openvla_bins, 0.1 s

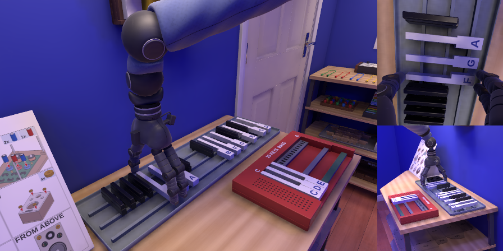R -87 137 632, 2 90 43, 75 27 -60, 145, tips 0 -84 178, 15 84 179, -15 84 179. Base. Camera 438, -3 -90 -43

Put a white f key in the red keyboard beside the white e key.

128 128 128 128 128 128 209 128 131 128 128 126 128 128 126 128 128 128 128
